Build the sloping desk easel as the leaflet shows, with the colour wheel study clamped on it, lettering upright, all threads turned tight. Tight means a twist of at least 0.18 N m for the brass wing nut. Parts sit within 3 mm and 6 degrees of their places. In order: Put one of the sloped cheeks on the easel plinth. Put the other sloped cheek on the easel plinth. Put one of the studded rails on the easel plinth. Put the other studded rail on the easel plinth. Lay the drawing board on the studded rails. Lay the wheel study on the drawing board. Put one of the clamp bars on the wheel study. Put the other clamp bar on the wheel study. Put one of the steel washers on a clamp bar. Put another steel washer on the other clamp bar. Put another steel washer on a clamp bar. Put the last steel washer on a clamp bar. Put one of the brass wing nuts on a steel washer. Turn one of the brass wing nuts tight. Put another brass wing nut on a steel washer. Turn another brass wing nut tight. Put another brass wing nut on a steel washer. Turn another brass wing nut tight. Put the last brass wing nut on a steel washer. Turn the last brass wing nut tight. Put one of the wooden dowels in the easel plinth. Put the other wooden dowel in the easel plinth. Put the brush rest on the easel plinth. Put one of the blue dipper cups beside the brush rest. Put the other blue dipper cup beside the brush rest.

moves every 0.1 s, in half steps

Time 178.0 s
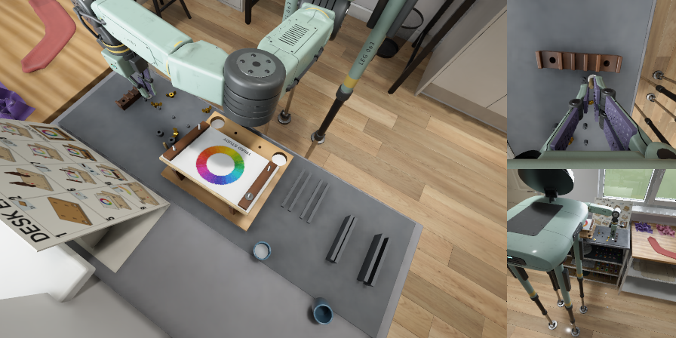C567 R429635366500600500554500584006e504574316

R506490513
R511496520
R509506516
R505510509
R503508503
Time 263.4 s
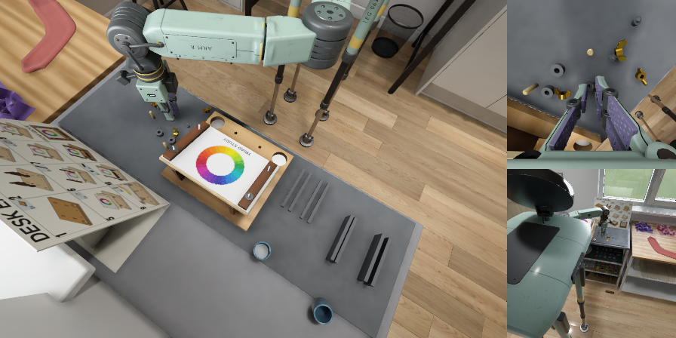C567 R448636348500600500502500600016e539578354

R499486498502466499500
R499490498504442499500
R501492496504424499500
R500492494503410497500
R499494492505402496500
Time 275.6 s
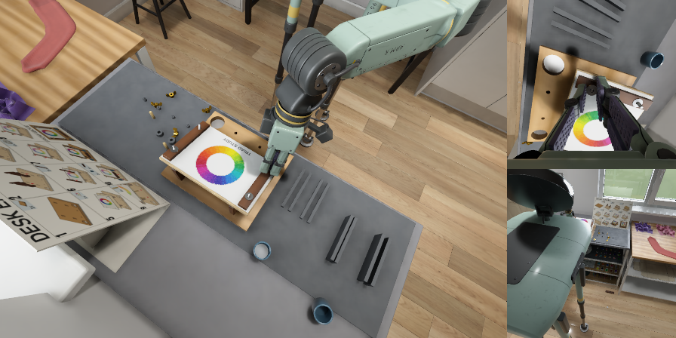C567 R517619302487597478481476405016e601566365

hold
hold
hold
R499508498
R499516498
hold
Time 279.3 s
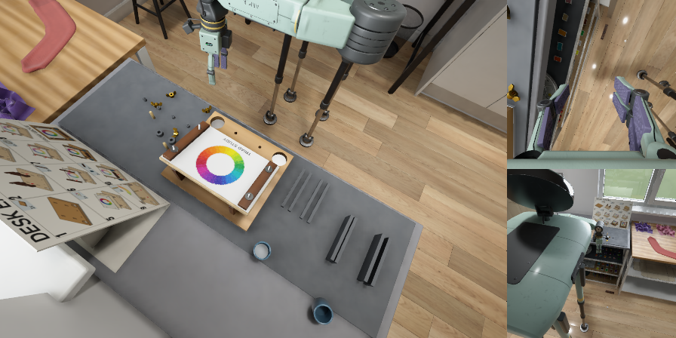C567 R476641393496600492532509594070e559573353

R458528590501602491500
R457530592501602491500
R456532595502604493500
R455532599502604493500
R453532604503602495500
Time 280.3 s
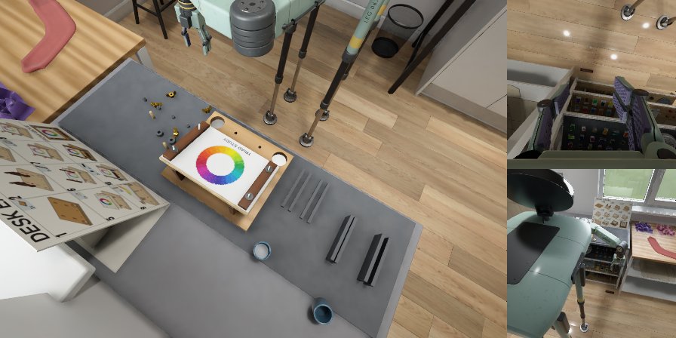C567 R454663444501600499591499459070e505586370

R499616523503520501500e480570517
R508628510e496578508
R511632503
R511628501
R511622503
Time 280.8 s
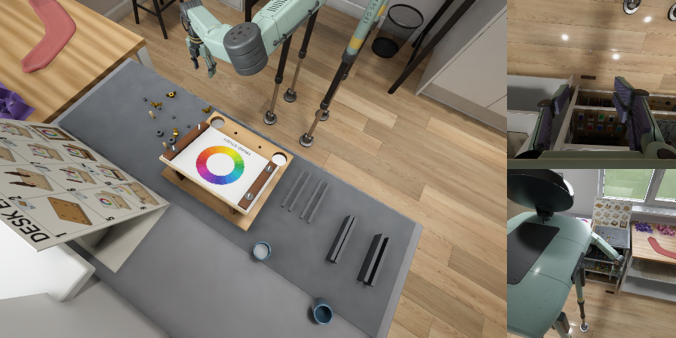C567 R455697447500600500589500454070e501605374

R509606501
R507580502
R504556501
R502526499
hold
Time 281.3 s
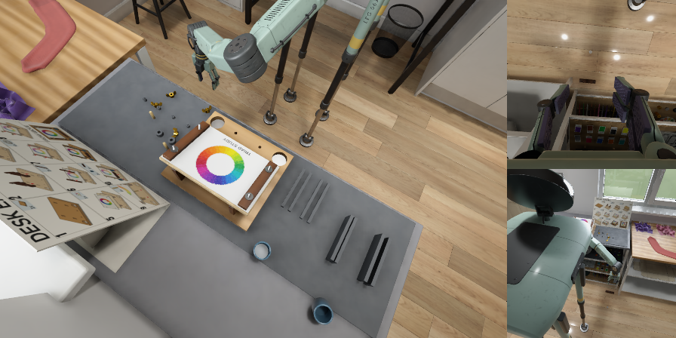C567 R457713447500600500589500454070e501615377

R500500500
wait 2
R500502500
R500508500e502514499
R500516500e502520499
R500524500e500526500
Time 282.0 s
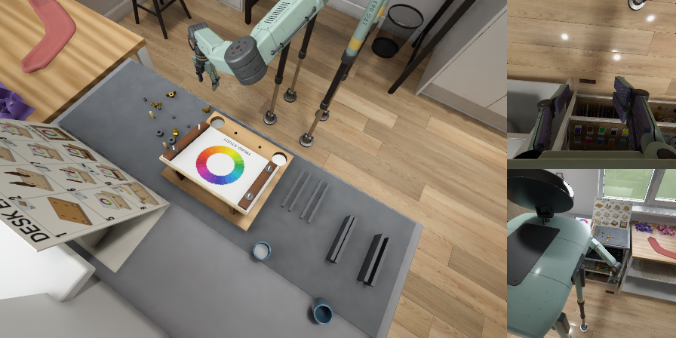C567 R457714447500600500589500454070e501617377

R500528500e500528500
R500536500e500538500
R500542500e500542500
R500546500e499546503
R500552500e499548503
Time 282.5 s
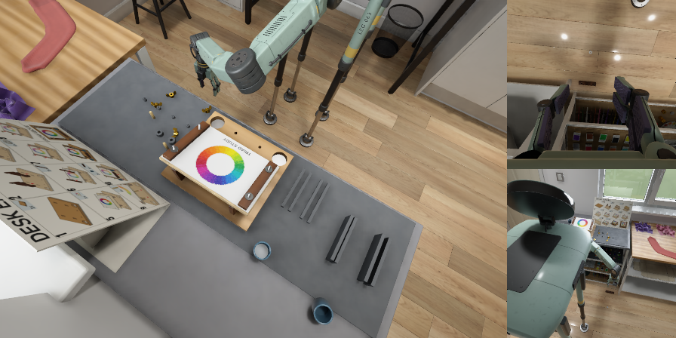C567 R457724447500600500589500455070e501627377

R500556500e499552503
R500552500e501550502
R500544500e500544500
R500542500e500542500
R500544500e500544500
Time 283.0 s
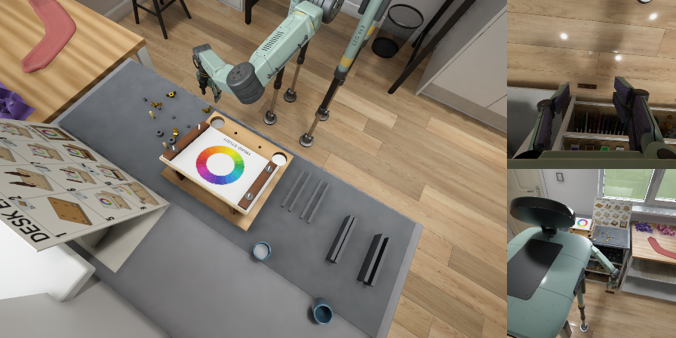C567 R457737447500600500589500455070e501639377

R500542500e500544500
R500544500e500544500
R500542500e500542500
R500540500e500540500
R500538500e500540500
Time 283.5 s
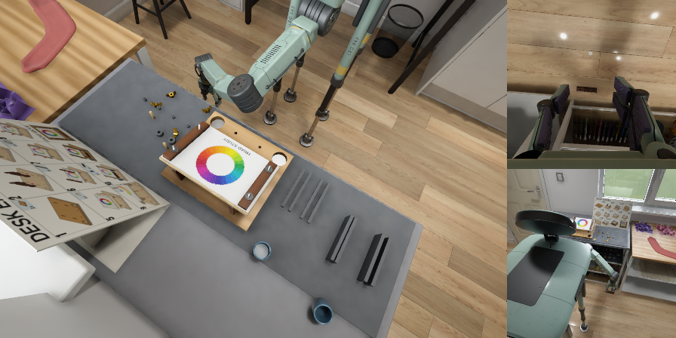C567 R457749447500600500589500455070e501651377

R500540500e500540500
R500540500e500540500
R500542500e498540501
R500544500e500544500
R500544500e500546500
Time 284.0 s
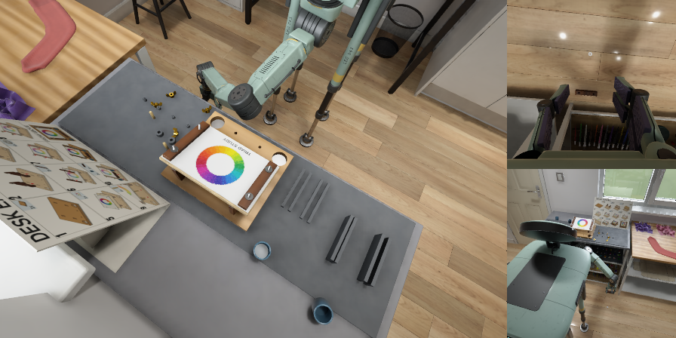C567 R457760447500600500589500454070e501661377

R499546498e500546500
R500542500e500544500
R500546500e500546500
R500544500e500546500
R500546500e500544500
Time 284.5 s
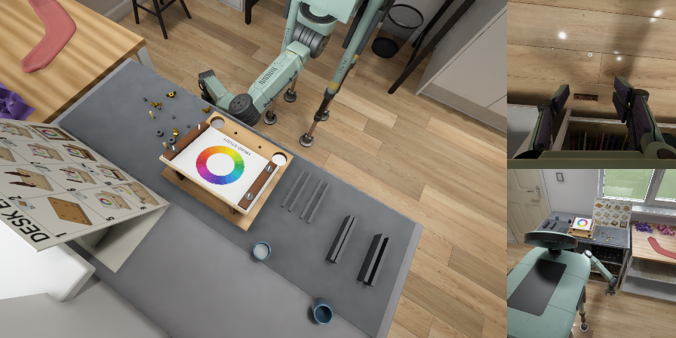C567 R457771447500600500589500455070e501673377

R500542500e500542500
R500544500e498542501
R500544500e500546500
R500546500e500548500
R500544500e500546500
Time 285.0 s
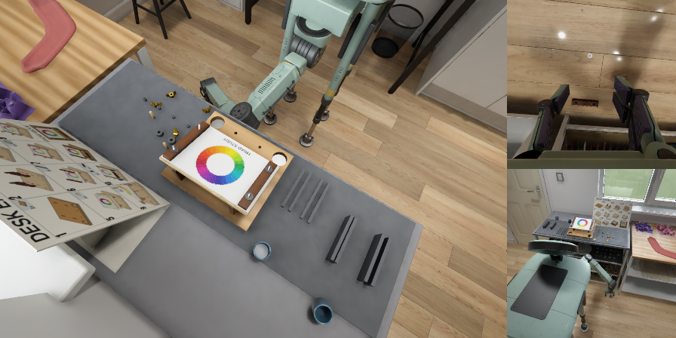C567 R457783447500600500589500455070e501685377

R500546500e500546500
R500548500e501548502
R500542500e500542500
R500542500e498542501
R500544500e498546501
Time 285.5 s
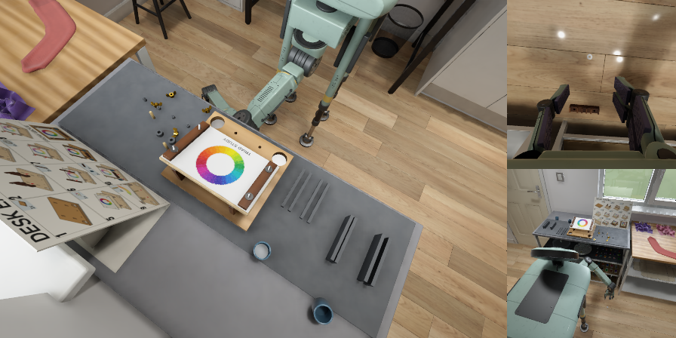C567 R457795447500600500589500455070e501697377

R500546500e500546500
R500548500e500548500
R500546500e500546500
R500542500e500544500
R500538500e500542500
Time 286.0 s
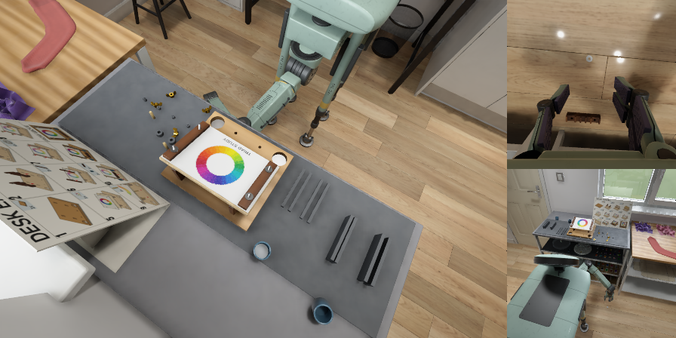C567 R457807447500600500589500455070e501709377

R500528500e499536498
R500524500e501528497
R500518500e500518500
R500510500e499510503
hold
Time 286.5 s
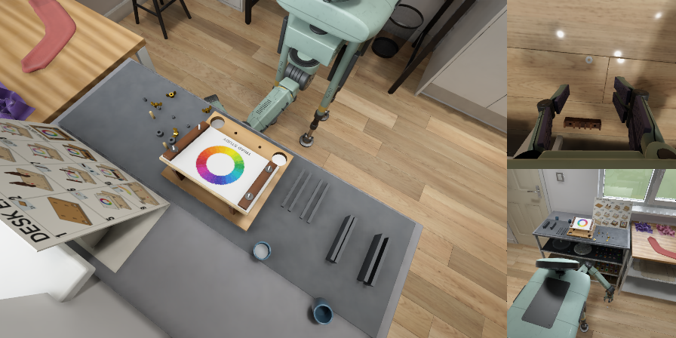C567 R457812447500600500589500455070e501715377

hold
hold
hold
R488504483500502500500
R473508465
R458514444500504500500
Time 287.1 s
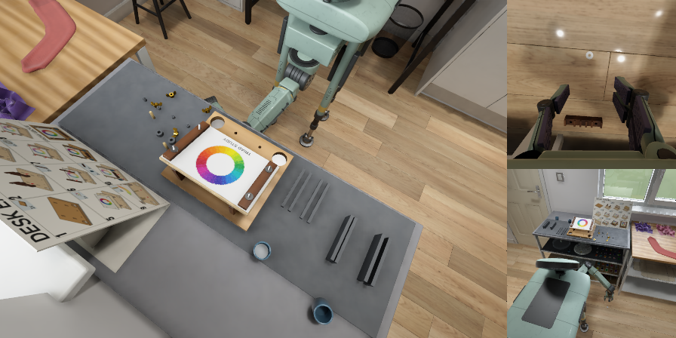C567 R454813443500600500589500454070e502715376

R450516432500506500500
R442518420500506500500
R436518416500506500500
R436520414502506499500
R439522419500506500500
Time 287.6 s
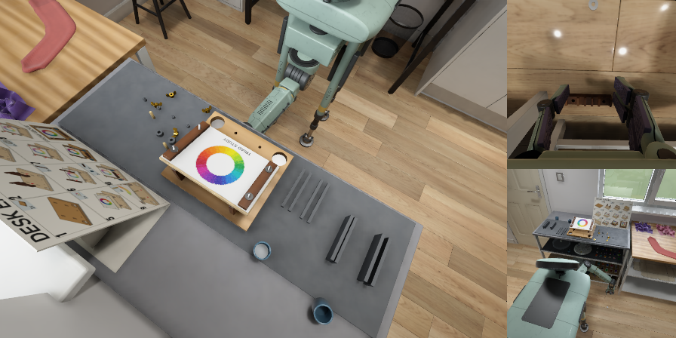C567 R439818423501600501586500449070e503714375

R450534432500506500500
R463544451
R480546471
R492538488
R497522499
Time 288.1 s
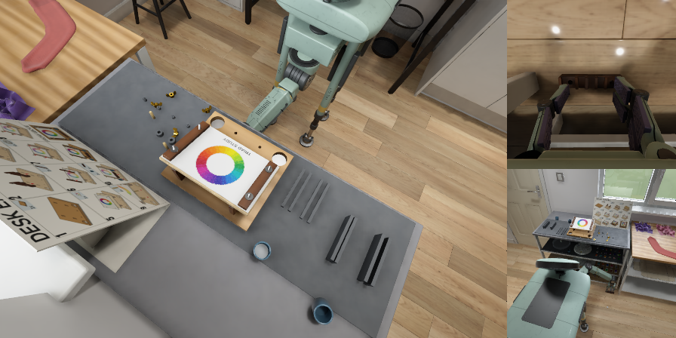C567 R431827412501600501585500447070e501720379

hold
hold
hold
R502514499500502500500
R502526499
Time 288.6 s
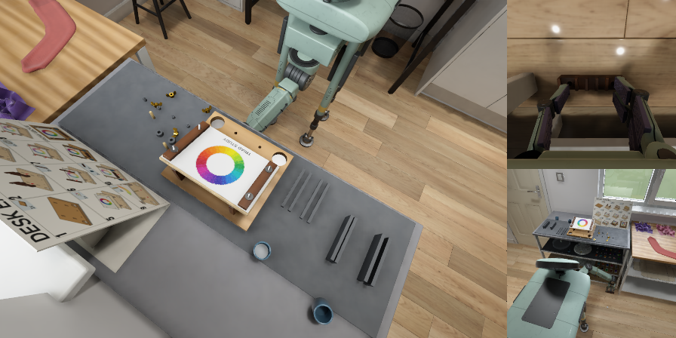C567 R431829412501600501584500446070e501721380

R500528500
R500520500
R500512500
hold
hold
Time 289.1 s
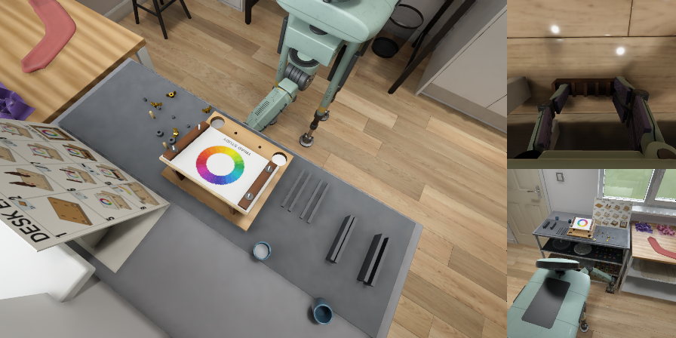C567 R431834412501600501584500446070e500724382

hold
R500500500500500500460
R500500500500500500460
R500500500500500500460
R500500500500500500460
R500500500500500500490
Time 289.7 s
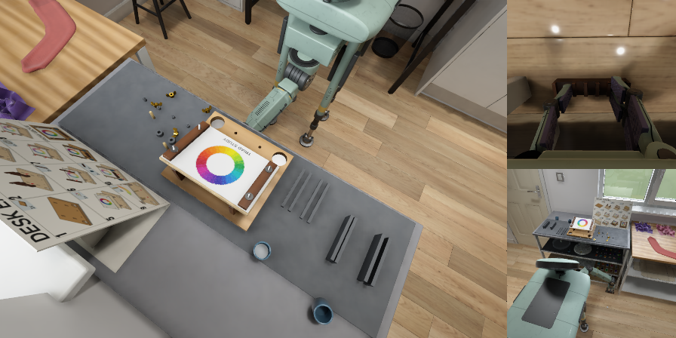C567 R431834412501600501584500446059e500724382

R500500500500500500490
R500500500498500501490
hold
R500500500500500500500
hold
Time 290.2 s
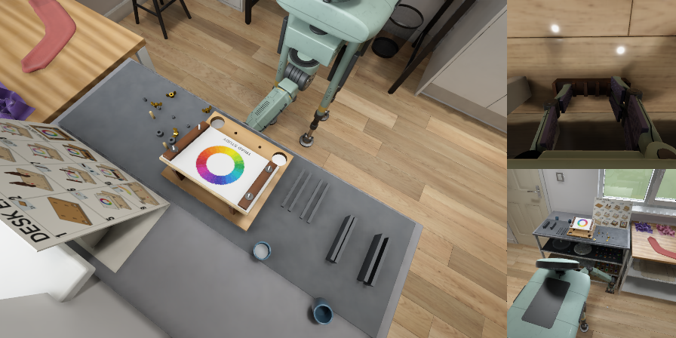C567 R431834412501600501584500446059e500724382

hold
R503484501
R507472508e511486484
R525472525
R549488545
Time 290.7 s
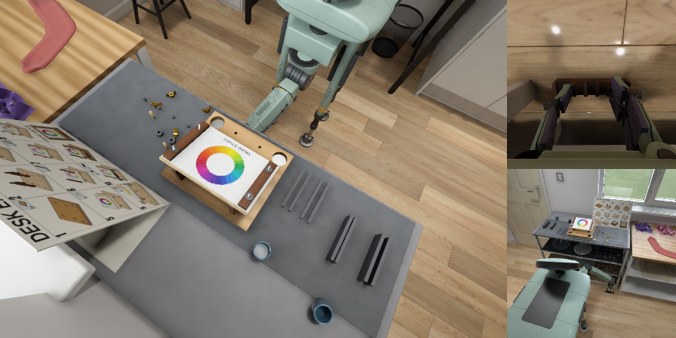C567 R435829415500600500584500446059e502722379

R563494557
R567496562
R570498565499500498500
R571498567
R568498564e506510500
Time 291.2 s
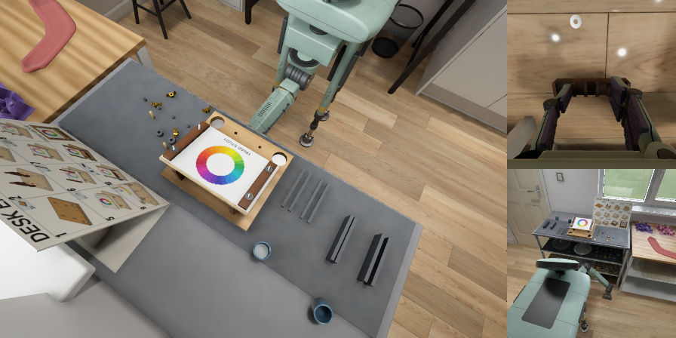C567 R452828432500600500584500446059e505720376

R558498554e507514502
R546500544
R531500530
R516500516
hold
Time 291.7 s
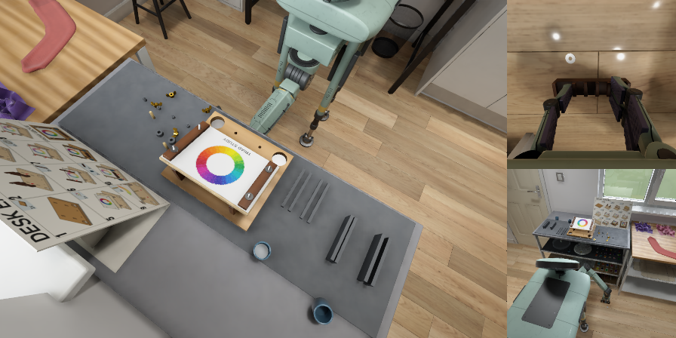C567 R461828441501600500584499446059e506722376

R502500499
hold
R503500501
R510502518
R523506537
R535508556
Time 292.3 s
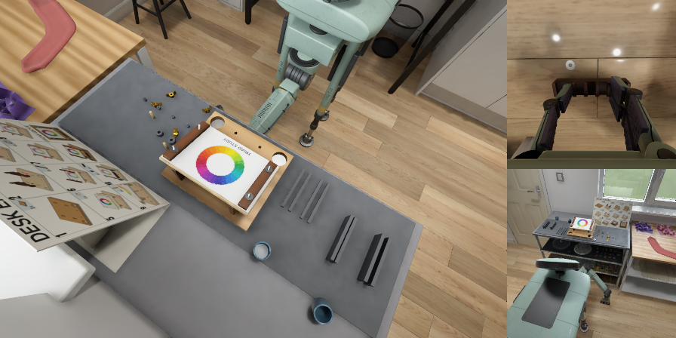C567 R464829444501600500584499446059e505724377

R539510561
R532516551
R521520533
R509518516
R504514507
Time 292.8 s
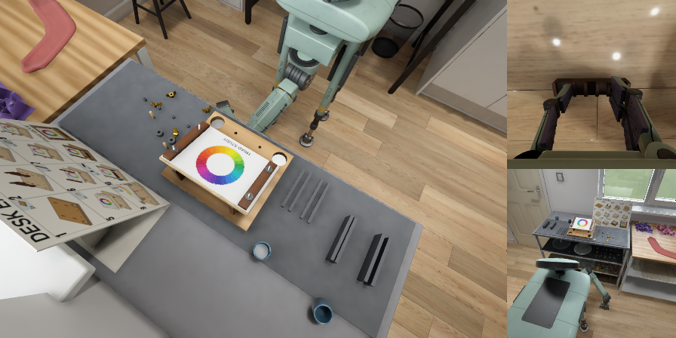C567 R470833455501600500584499446059e503729383

hold
R500502500
hold
hold
R496500495
R492500488
